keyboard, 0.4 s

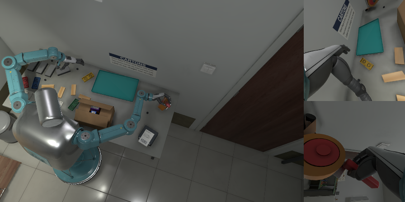R 254 1591 685, 72 42 -56, 69 -39 60, 16, tips 16 30 124, 22 61 125, 4 61 125. L -494 1533 940, -11 99 -5, -91 -12 -40, 96, tips 16 37 107, 21 -130 107, 4 -130 108. Base. Camera 1758, 7 91 40, 100 -8 0

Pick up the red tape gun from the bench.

R> a4 r18 w26 k12 q9 l7 x15 thumb -1 -1 0
